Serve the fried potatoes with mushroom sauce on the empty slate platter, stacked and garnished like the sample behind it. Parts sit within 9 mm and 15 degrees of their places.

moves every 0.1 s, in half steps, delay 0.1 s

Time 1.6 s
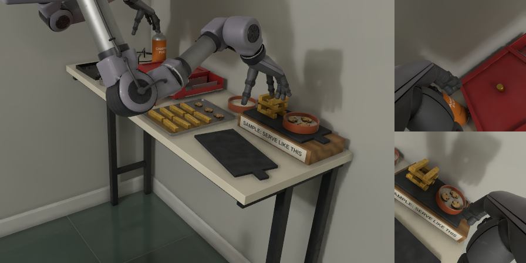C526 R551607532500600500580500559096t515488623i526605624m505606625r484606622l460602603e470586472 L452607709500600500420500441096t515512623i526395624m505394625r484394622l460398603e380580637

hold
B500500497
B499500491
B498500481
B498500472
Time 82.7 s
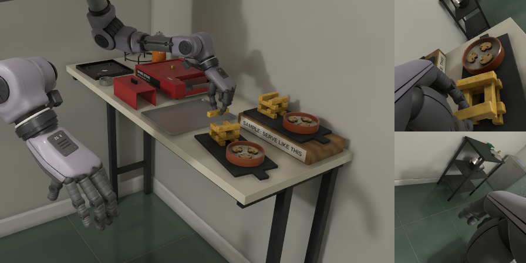C526 R459607398500600500592500461096t515488623i526605624m505606625r484606622l460602603e367586438 L527638576500600501423499564003t515467624i522441625m505456567r488459560l473461554e432589615

L504528491
L501516498500502500500
L500506500
hold
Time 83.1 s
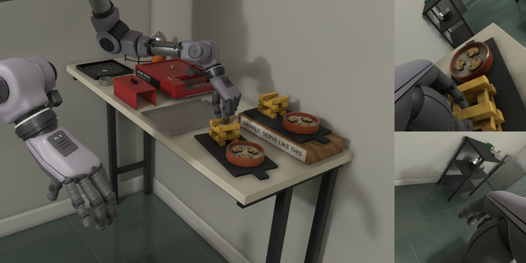C526 R459607398500600500592500461096t515488623i526605624m505606625r484606622l460602603e367586438 L530643572500600500431500572003t515467624i522441625m505456567r488459560l473461554e436590610

hold
hold
L500500500t500497499i500503499r500500499
Lt500501500i500501500r500501500
Li500499500r500500501
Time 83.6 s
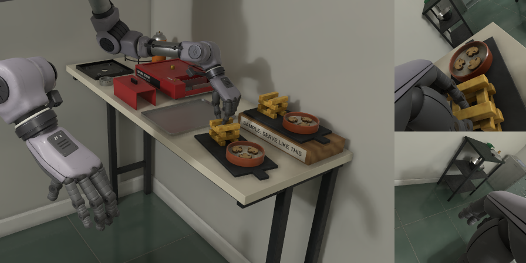C526 R459607398500600500592500461096t515488623i526605624m505606625r484606622l460602603e367586438 L529643572500600500431500572004t515467624i522441625m505456567r488459560l473461554e436590610

Li500499500r500500501
Lt500501500i500499500
L500498500i500499500
L500490500t500505500i500495500
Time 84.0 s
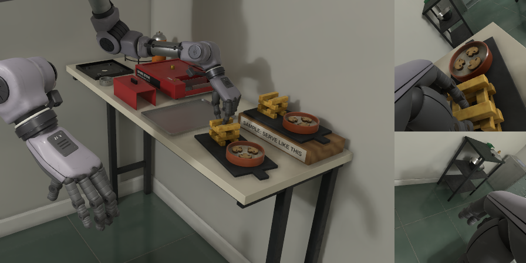C526 R459607398500600500592500461096t515488623i526605624m505606625r484606622l460602603e367586438 L529643572500600500431500572006t515469624i522439626m505456567r489459560l473461554e436590610

L497482501t500506500i500494500m500500503r500500502l500501503
L488468501m500500505r500501504l500501504
L477452503i500497500m500500505r500501504l500501504
L452434504m500500504r500500503l500500503
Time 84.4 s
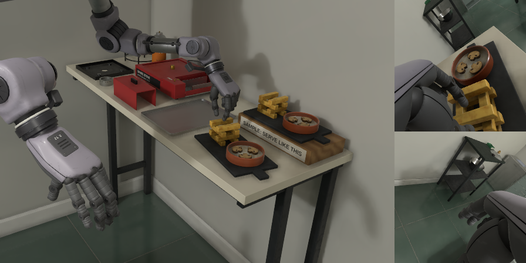C526 R459607398500600500592500461096t515488623i526605624m505606625r484606622l460602603e367586438 L528638572501600500431500572014t515474624i522433626m505457571r489460563l473462557e435589612

L429420505r500500502
L415420507
L413426508
L427446506
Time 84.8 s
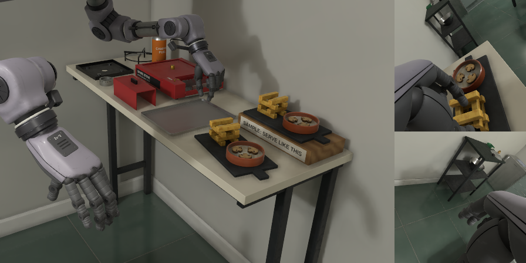C526 R459607398500600500592500461096t515488623i526605624m505606625r484606622l460602603e367586438 L512621573501600501431500572015t515475624i522432626m505457574r489460566l473462559e426583626

L448464503
L471482500
L491494500
hold
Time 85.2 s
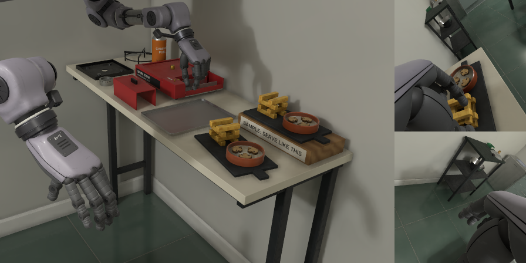C526 R459607398500600500592500461096t515488623i526605624m505606625r484606622l460602603e367586438 L503614574501600500431500572015t515475624i522432626m505457574r489460566l473462559e421575639

hold
hold
hold
hold
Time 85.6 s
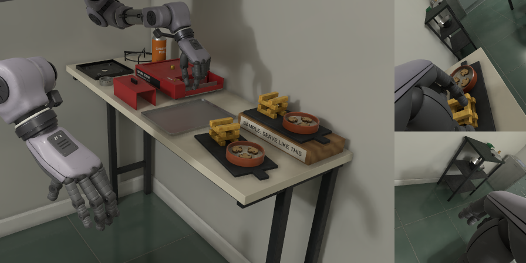C526 R459607398500600500592500461096t515488623i526605624m505606625r484606622l460602603e367586438 L503614574500600500431500572015t515475624i522432626m505457574r489460566l473462559e421574640

hold
hold
hold
hold
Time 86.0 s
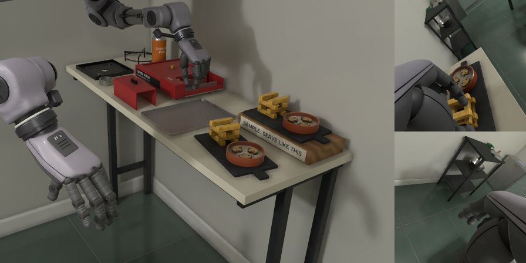C526 R459607398500600500592500461096t515488623i526605624m505606625r484606622l460602603e367586438 L503614574500600500431500572015t515475624i522432626m505457574r489460566l473462559e422574640

done
